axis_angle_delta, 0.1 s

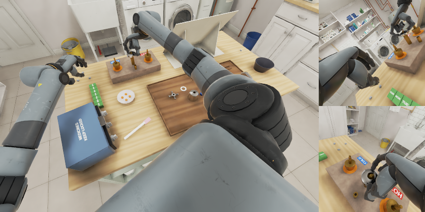R 730 -362 121, -9 34 -94, 99 12 -5, 26, tips 17 18 109, 27 76 110, 6 45 63, -14 42 56. L 745 -79 148, 33 -33 -89, -62 63 -46, 32, tips 17 -23 124, 26 -71 125, 6 -71 124, -15 -71 121. Base. Head -40 57. Camera 104 -46 589, 42 -36 -83, -65 -76 0

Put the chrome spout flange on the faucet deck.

right position: 0.0 0.0 -0.3; gripper: 1.1; thumb: 0.5 2.0 -0.7; index: -0.1 -1.9 -0.9; middle: 0.0 0.0 0.0; ring: 0.0 0.0 0.0
left position: 0.0 0.0 0.0; gripper: 3.2; thumb: 0.0 0.0 0.0; index: 0.0 0.0 0.0; middle: 0.0 0.1 0.0; ring: 0.0 0.0 0.0
base: 0.0 0.0 0.0
